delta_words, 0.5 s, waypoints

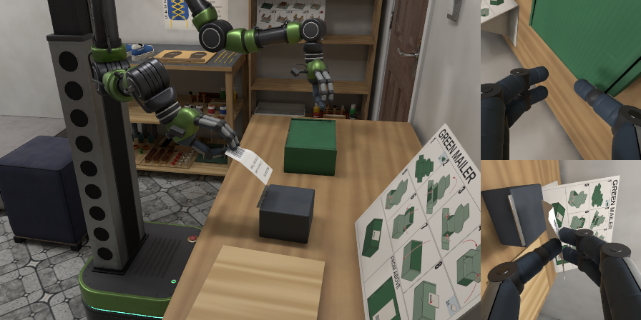R -26 389 858, 91 34 -25, 33 -94 -9, 0, tips 0 -7 145, 12 6 147, -12 7 146. L 260 422 1270, 17 65 -74, -13 76 64, 27, tips 0 23 146, 12 -21 147, -12 -21 146. Base. Camera 1378, -1 44 90, 100 1 0

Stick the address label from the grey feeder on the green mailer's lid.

R right 30 away 45 tipaway 0t500505498i500493497m500495498 L right 12 down 10 near 10 tipaway 0 open 1t500501500i500500500m500500500 B500500500
